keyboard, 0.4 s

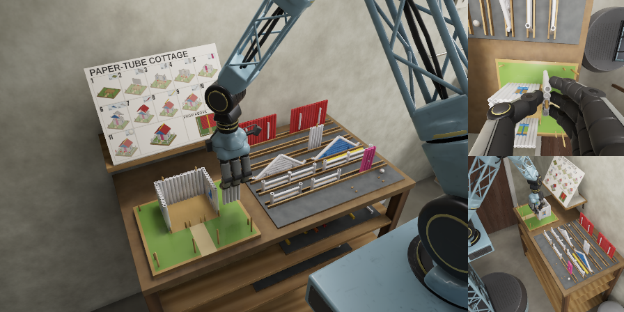R -34 688 775, 0 100 0, 41 0 -91, 6, tips 0 -15 176, 30 13 178, 0 14 178, -30 12 178. Base. Camera 870, -2 62 79, 100 3 0

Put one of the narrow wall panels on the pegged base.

> a83 f4 s34 x6
